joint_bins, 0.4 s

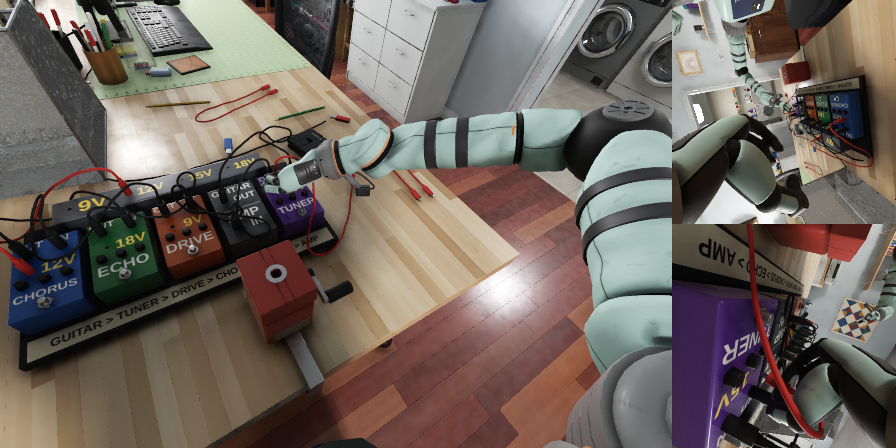R joints 89 71 -91 99 -14 16 22, 613 -135 90, 79 30 -54, -35 94 1, 1, tips 15 30 90, 15 50 91, 5 38 53. L joints 135 114 -115 89 -47 84 24, 498 426 300, 73 -23 -64, 29 96 -1, 20, tips 13 -17 91, 14 -62 92, 5 -37 62. Torso joints 164. Base. Head -24 38. Camera 191 -35 482, 55 -33 -77, -40 -91 10

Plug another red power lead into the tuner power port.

162 128 90 139 118 107 145 0 128 128 128 128 128 128 128 128 128 128 128 128 128 128 128 128 62 128 128 128 128 128 128 128 128 128 128 128 128 128 128 128
